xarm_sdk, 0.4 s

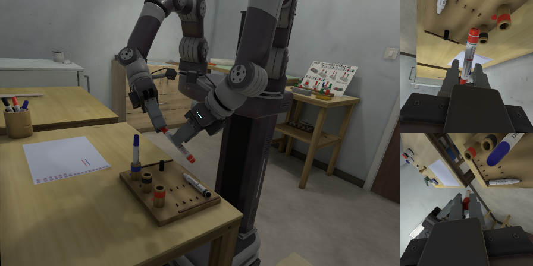R 435 143 933, 3 77 -64, -44 -56 -70, 13. L 411 208 918, 23 -60 -76, 95 29 6, 28. Base. Camera 786 668 1155, -65 -68 -35, -75 66 10
right.set_servo_cartesian([434.6, 143.3, 932.5, -132.4, 19.0, -18.8])
right.set_gripper_position(121)
left.set_servo_cartesian([411.3, 208.3, 918.0, 175.7, 40.1, 104.4])
left.set_gripper_position(249)
base.move(0.0, 0.0, 0.0)

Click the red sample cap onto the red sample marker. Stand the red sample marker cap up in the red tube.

right.set_servo_cartesian([445.3, 167.1, 939.6, -141.3, 8.0, -12.1])
right.set_gripper_position(2)
left.set_servo_cartesian([388.3, 266.6, 915.2, 176.4, 30.5, 97.0])
base.move(0.1, -0.2, 0.0)
